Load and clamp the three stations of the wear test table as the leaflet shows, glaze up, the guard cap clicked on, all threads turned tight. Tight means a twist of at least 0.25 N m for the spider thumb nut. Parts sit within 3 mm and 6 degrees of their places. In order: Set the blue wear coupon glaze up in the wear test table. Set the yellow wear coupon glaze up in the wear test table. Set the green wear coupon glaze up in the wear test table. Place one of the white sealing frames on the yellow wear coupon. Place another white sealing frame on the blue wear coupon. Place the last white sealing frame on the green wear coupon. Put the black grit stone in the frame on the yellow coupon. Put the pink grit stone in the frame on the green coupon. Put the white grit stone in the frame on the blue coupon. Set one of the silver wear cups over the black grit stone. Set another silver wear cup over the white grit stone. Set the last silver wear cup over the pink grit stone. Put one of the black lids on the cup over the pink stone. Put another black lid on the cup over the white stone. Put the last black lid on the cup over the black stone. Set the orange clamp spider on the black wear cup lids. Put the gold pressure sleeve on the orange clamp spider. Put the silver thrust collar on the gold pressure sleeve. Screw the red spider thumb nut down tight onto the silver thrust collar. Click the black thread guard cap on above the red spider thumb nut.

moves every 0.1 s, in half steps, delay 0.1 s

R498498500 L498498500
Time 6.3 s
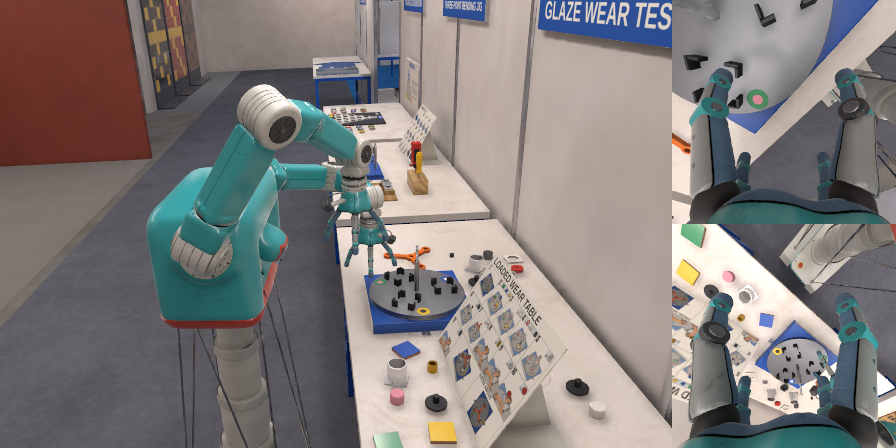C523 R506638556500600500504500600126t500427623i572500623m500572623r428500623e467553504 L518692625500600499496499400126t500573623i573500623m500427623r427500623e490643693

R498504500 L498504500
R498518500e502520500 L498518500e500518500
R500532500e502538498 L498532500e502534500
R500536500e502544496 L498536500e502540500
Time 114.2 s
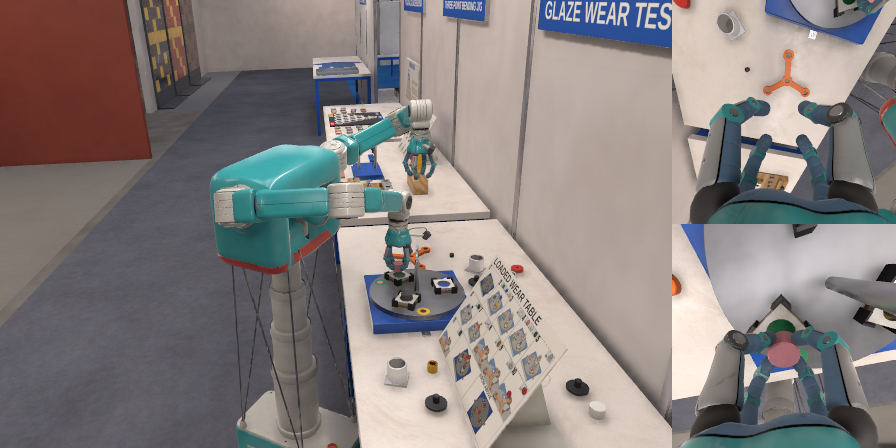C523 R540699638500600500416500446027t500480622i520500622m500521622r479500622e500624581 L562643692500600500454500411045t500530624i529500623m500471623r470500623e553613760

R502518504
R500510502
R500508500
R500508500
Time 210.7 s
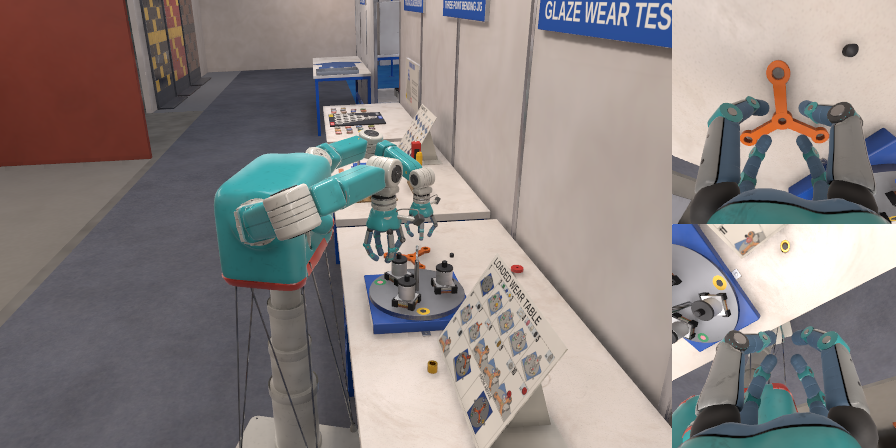C523 R522649551500600500405500468027t500479623i521500623m500520623r479500623e471599499 L567707706500600500600500495047t500530623i530500623m500470623r470500623e524635761

R470474434 L501522503500496500500e506504495
R481482454 L500504500e503504497
R490490478
R495496494
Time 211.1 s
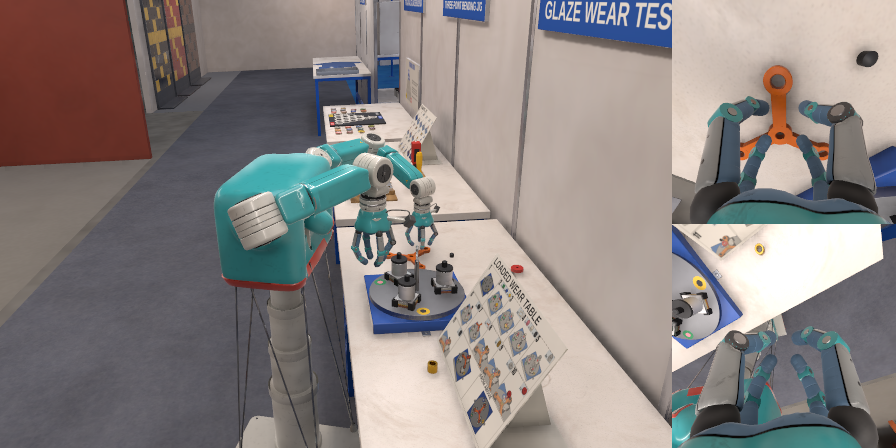C523 R515643536500600500405500468027t500479623i521500623m500520623r479500623e457601494 L568714706500600500600500499047t500530623i530500623m500470623r470500623e525637760

hold
hold
L491516503
L484534505
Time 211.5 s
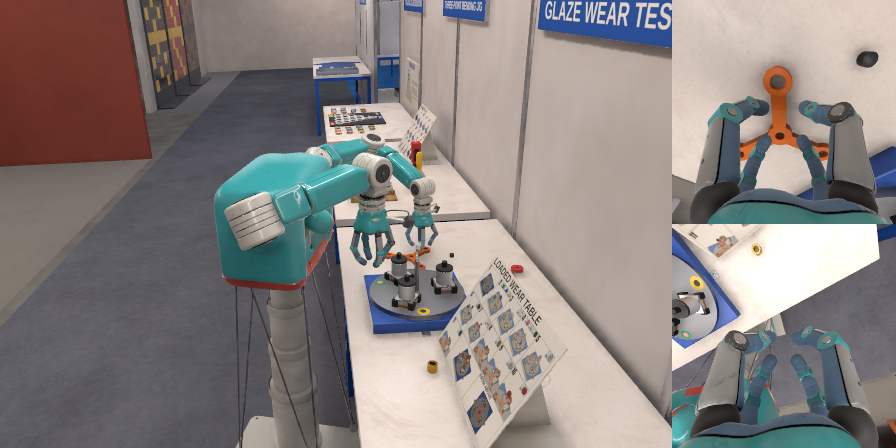C523 R515643535500600500405500468027t500479623i521500623m500520623r479500623e457601494 L568714706500600500600500499047t500530623i530500623m500470623r470500623e525637760

L486536504
L494526500
L498520499
L500514500t500496500i496500500m500504500r504500500
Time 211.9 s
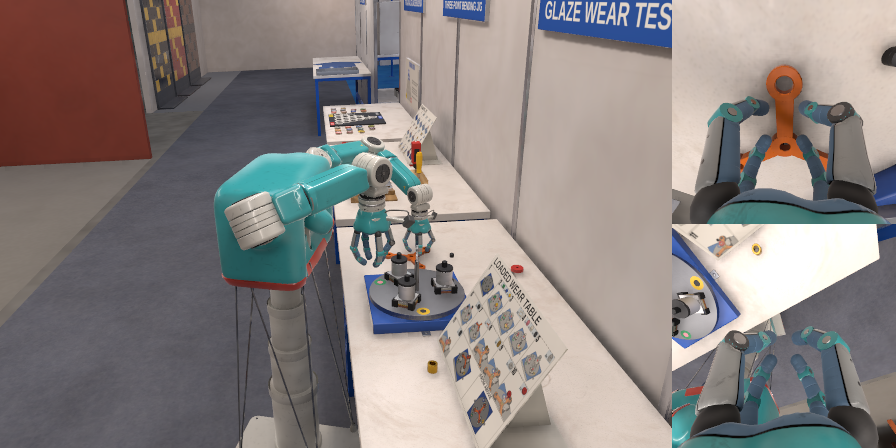C523 R515643536500600500405500468027t500479623i521500623m500520623r479500623e457601494 L565721707500600500600500499047t500530623i530500623m500470623r470500623e524640761

L500510500t500495500i495500500m500505500r505500500
L498506499t500495500
Lt500496499i494500499m500506499r506500499
L497502501500498500500t500486494i480500492m500520492r520500492
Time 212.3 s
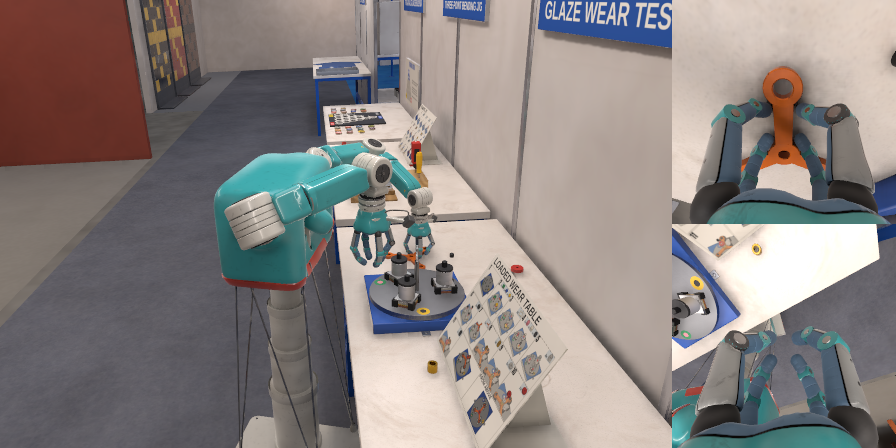C523 R515643536500600500405500468027t500479623i521500623m500520623r479500623e457600494 L566724707500600500600500499039t500526623i526500623m500474623r473500623e525642760

Lt500478489i469500483m500531483r531500483
Lt500476486i467500478m500533478r533500478
Li469500479m500531479
hold
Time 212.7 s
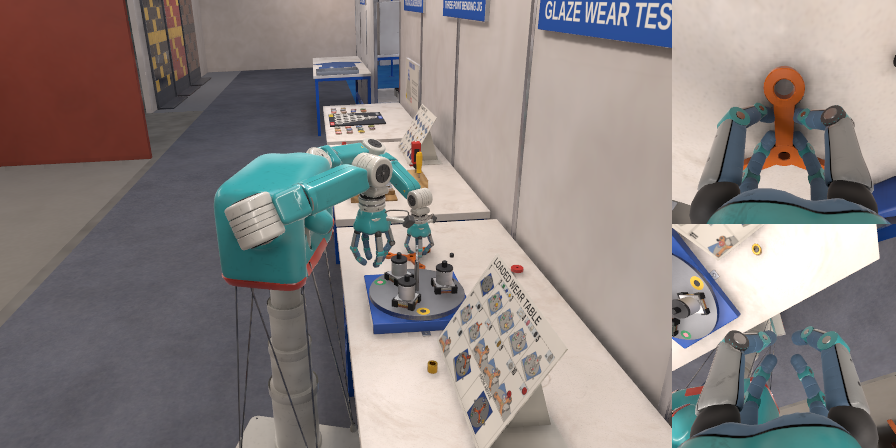C523 R515643536500600500405500468027t500479623i521500623m500520623r479500623e457601494 L566724707500600500600500499025t500520621i519500621m500481621r480500621e525642760

hold
L499470496500502500500
L498440487500506500500
L500414466500512500500
